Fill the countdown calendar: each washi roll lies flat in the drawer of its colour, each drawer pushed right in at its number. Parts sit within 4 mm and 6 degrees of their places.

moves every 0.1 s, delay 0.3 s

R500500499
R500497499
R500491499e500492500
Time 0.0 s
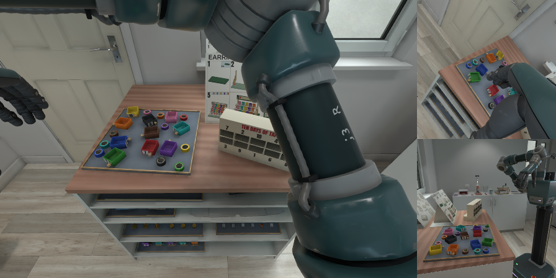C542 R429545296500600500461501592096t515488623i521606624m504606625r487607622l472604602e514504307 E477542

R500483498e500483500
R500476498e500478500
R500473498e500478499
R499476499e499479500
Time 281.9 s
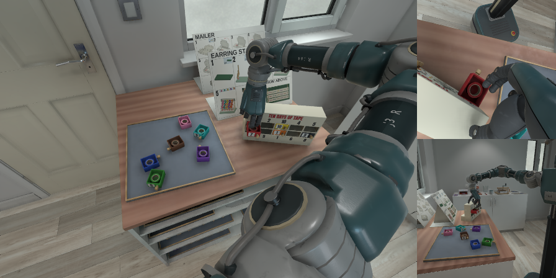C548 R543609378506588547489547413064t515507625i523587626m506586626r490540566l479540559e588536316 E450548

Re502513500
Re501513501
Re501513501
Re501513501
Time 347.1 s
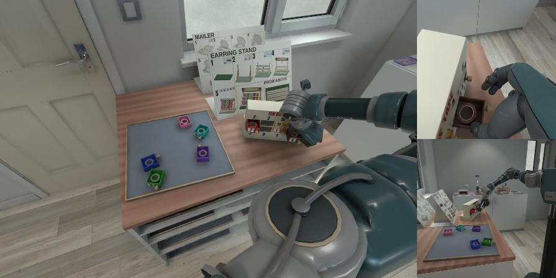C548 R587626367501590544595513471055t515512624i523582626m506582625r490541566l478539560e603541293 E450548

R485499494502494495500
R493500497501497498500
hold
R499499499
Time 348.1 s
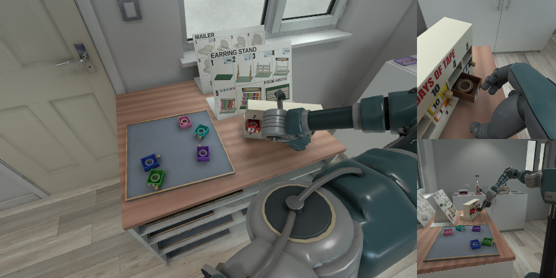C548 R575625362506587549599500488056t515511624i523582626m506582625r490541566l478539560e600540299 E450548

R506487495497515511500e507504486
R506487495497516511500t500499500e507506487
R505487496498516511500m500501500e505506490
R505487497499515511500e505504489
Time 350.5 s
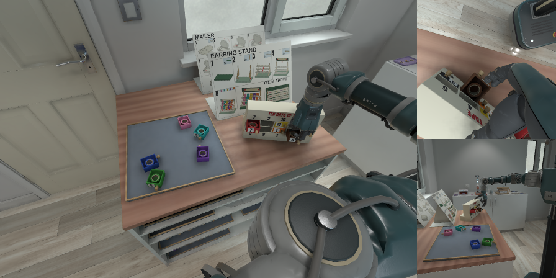C548 R584613373505572569499569428091t515494624i523599626m506599625r490540566l478539560e607554283 E450548

hold
hold
R499502499
R499506498
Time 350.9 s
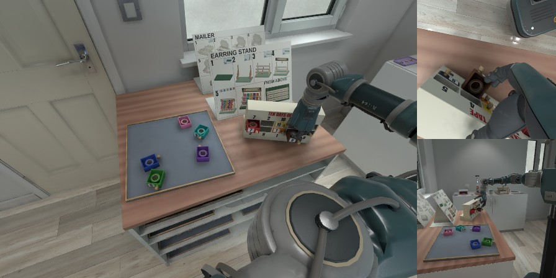C548 R584613375508570571492572431091t515494624i523599626m506599625r490540566l478539560e607555283 E450548

R499508495501501500500
R498509492502501500500
R498510492503500499500
R499511493505500499500
R499512495507500499500t500505501e502509489
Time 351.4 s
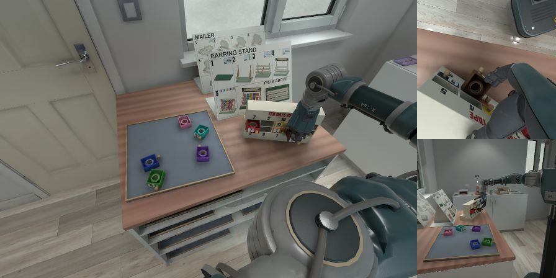C548 R584616374509569572492572431091t515494624i523599626m506599625r490540566l478539560e607555282 E450548

R499512496508500499500t500510503
R499508498506500499500t500514504
R499504499503500499500t500518505
R499502500502500499500t500521505
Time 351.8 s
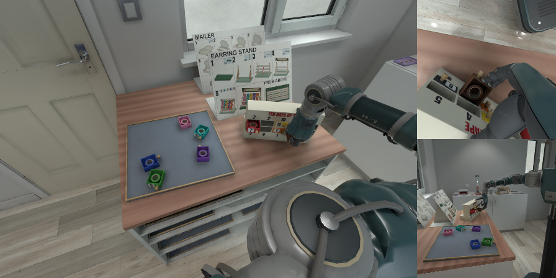C548 R584619372510563577493577437096t515484622i523599626m506599625r490540566l478539560e609557278 E450548

R500502501502500500500t500523505
R500502502503500500500t500524504i500499500
R500502503503500499500t500525504m500498500
R500503503504500499500t500526503i501497500m500497500
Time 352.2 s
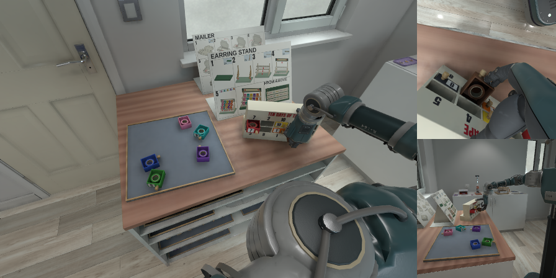C548 R584621373510557581494582443096t515483621i524600625m506600625r490540566l478539560e609558276 E450548

R501504503504500499500t500525503i501495500m500496500
R501504503504500499500t500525503i501495501m500495501
R501504503504500499500i501495502m500494501
R500504503503500499500t499523503i501495502
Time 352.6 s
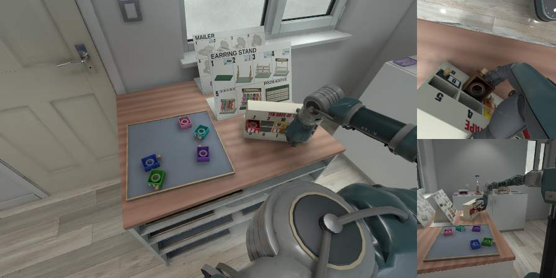C548 R584620374510553584494585448096t516489623i523603624m506603625r490540566l478539560e609559275 E450548

R500504503503500499500i500494502m500493501
hold
R500503502i500495501
Ri501495501m501494501
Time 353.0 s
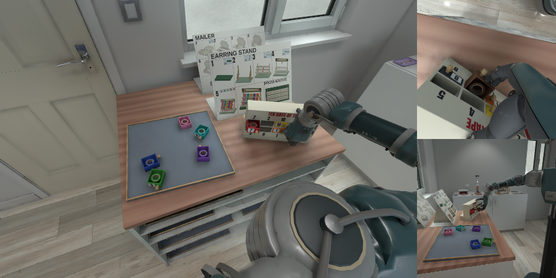C548 R584620376510548587494588453095t515492623i524601625m506602625r490540566l478539560e610560274 E450548

hold
Rt500522503
R500502500
R500500498t500521503i500497500
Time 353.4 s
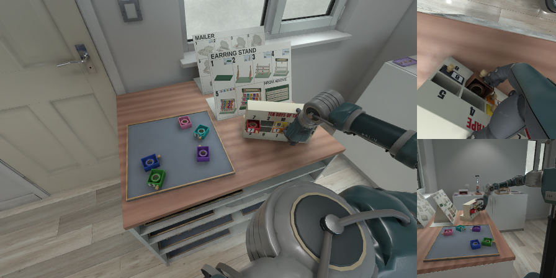C548 R584620376510546588495589454093t515492624i524599626m506600625r490540566l478539560e610560273 E450548

R500497497498500499500m500495500
R499494498496500500500
R499492500494500500500t500505501i500496500m500496500
R500491503492500500500t500506501i500498500r500500499l501500499
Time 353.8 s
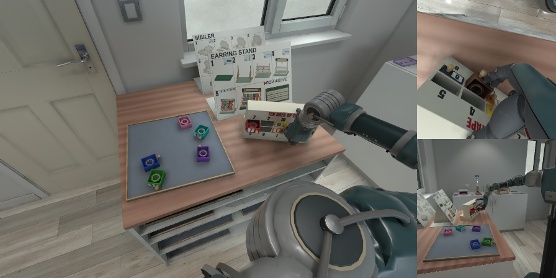C548 R584619375510546588495589454091t515493624i524598626m507599626r490540566l478539560e610560273 E450548

R499492504492500501500t500503501r500500498l501500498
R499495504493500501500t501504500i500498500m500498500r500500497l500500497
R498500500t501504500r500500497
R498505496r500500497l500500498
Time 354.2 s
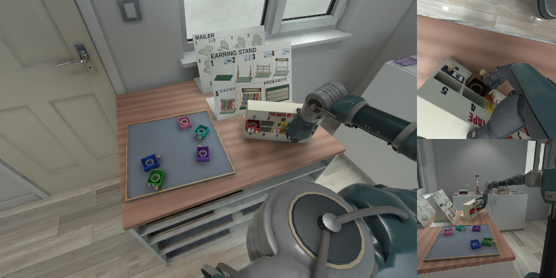C548 R584617375510553584495585447079t514500626i524594626m507594626r490541566l479539560e609557275 E450548

R498510494501500500500t500503500i500498501m500499500
R499513494504500499500t500498499i500503500m500503500r500500502l500500502e501508493
R500514495506501499500t499502499r500500504l501499503
R499513496507500499500
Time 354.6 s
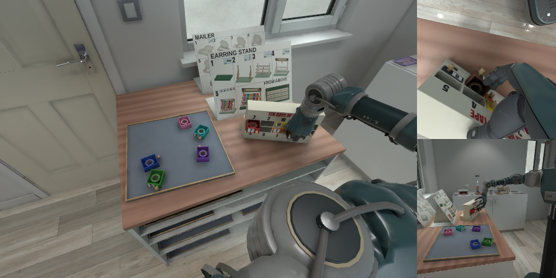C548 R584616375509558581494582443077t515500625i524592626m507592626r490540563l478539557e609556278 E450548

R499510497507500499500t500511501l500500501
R500508499504500499500t499514502
R500505500502500500500t499516502i500499500m500499500
R500505502503500500500t499518502
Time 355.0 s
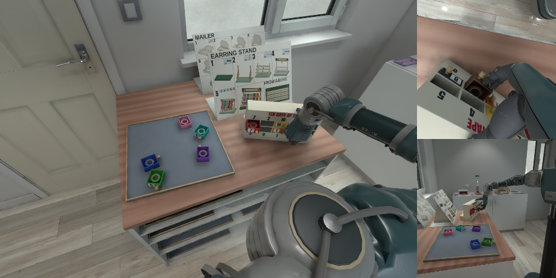C548 R584620375510550586495586450091t516489623i524595626m507595626r490540565l479539559e609559274 E450548

R500505502504500499500t499520502m500497500
R500504502505500499500t499522501i500498500
R500505502505501499500t498523501
R500505502505501499500t498523500i500497500m500496500
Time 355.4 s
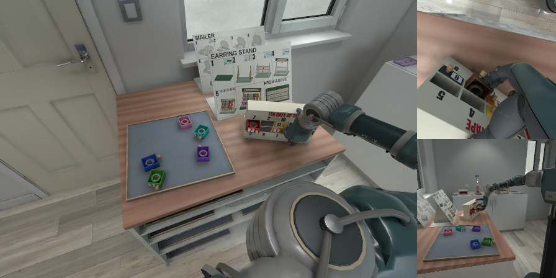C548 R584620376510545589495589455092t516489623i524596625m507597625r490540566l478539559e610560273 E450548

R500506502505500499500t498523500
R501506502504500499500t498523500m500495501
R500506501503500499500m500494501
Rt498522500
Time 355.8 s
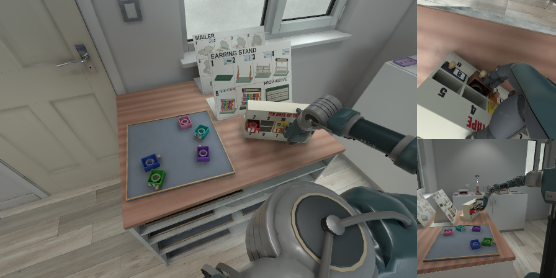C548 R584620377511538592496592462088t516494624i524596625m506597625r490540566l478539559e610561272 E450548

Rt498522500i500497501
Rm500493501
Rt498523500
hold
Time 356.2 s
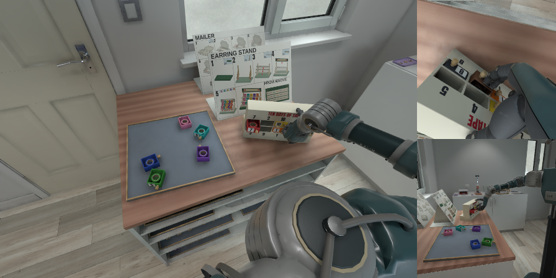C548 R584620378511534594496594467086t515495624i524595625m506597625r490540566l478539559e610562271 E450548

R500506500502501499500
R500506500503501499500t497524500m500493500
R500506500504500499500m500492500
R500505501505500499500
R500505501505500499500
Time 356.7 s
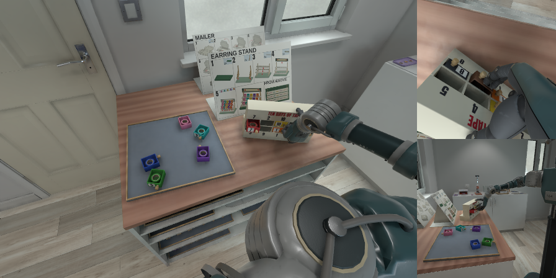C548 R584620378511532594497595468085t515495624i524594626m506596625r490540566l478539559e610563271 E450548

R500505501506500499500t498525501
R499505501506500499500i499499500e499507497
R499505501505500499500e500503498
R499504500505500499500i500501500m500496501e500500499
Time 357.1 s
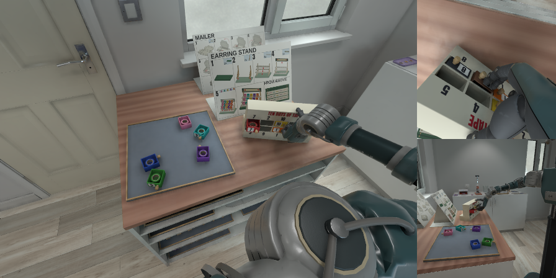C548 R584620379511526596497597474083t514496624i524594626m506594625r490540566l478539559e610565269 E450548

R499504500504500499500m500497501e500500499
Rt499525501
Rm500498501
hold
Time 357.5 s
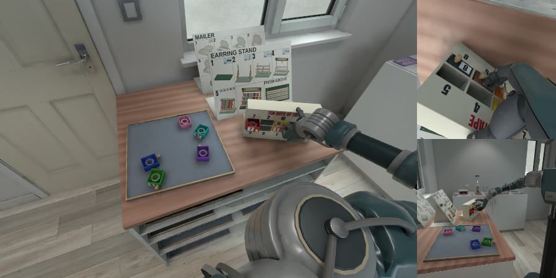C548 R584620380511519597498598481082t514497624i523594626m506593625r490540566l478539559e610565268 E450548

Rt499525501
Rm501499501
R500505499502501499500
hold
R500505499502500499500t499526501m500499501
Rt499526500m500500501
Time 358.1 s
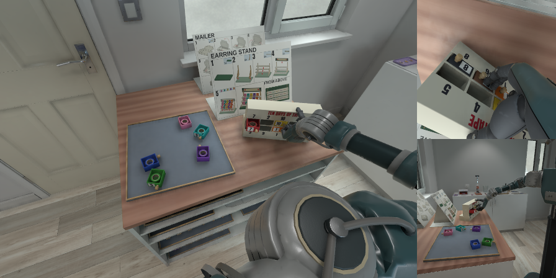C548 R584620380511519598498598481082t514497624i523594626m506593625r490540566l478539559e610565268 E450548

hold
Rt500526500
R500504499t499522502i500505500m500505500
R500502497m500506500
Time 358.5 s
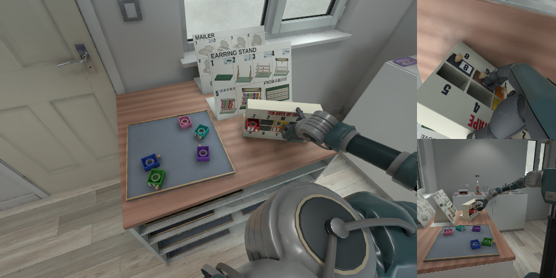C548 R584620380511517598498598483082t514497624i523594626m506593626r490540566l478539559e610565268 E450548

R500499495500501500500t500521502m500507500
R499495491497501500500t500520502
R498492489492500501500t501517502m500500499
R498490488486500502500t501514501m500499500
R498490490483500502500t501509500m500499500
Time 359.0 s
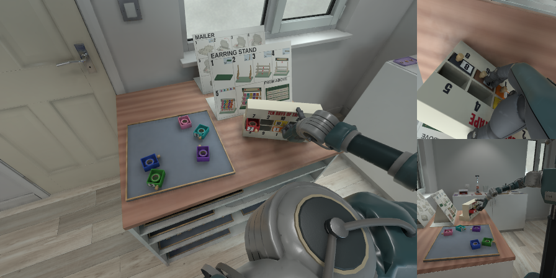C548 R584619379511518598498598482084t514500625i524599626m506600626r490540566l478539559e610565266 E450548

R498490491482500502500t501505500
R496489493481500502500t501499500
R492488495481500502500t501491499
R481487499482500502500t500493498i500496500m500495500
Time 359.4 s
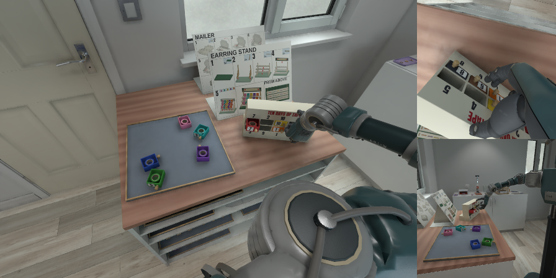C548 R584615375511537592496593463074t514511627i524599626m506599625r490540566l478539559e610555269 E450548

R467487505482500502500t500499498i500491500m500490500e490495542
R456487511482500502500t500503499i500490500m500488500e485501552
R450487514482501502500t500501500i500491500m500495500e480504557
R449487515483501502500t500502500i500497500m500495500
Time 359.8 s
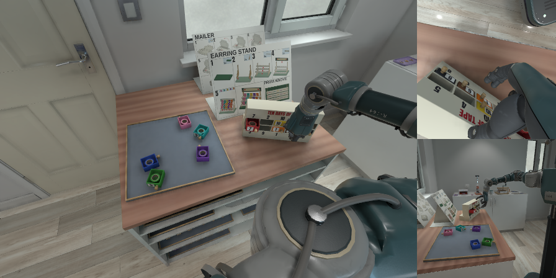C548 R579611372509561579493579439076t515505625i523596626m506596625r490540566l478539559e608547277 E450548

R450487515484501502500i500497500
R456492513486500501500t500505500i500499500m500497500
R466497510491500501500t500499500i500501500m500499500
R476502508495500501500t500503500i500499500m500498500
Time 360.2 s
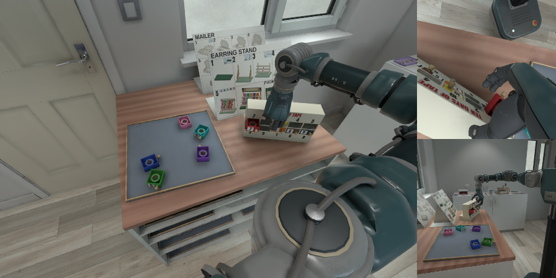C548 R559607377508579560490561421064t515508625i523587626m506586625r490540566l478539559e601548299 E450548

R484505506t500498500m500501500
R489507505m500501500
R493505503
R496502501
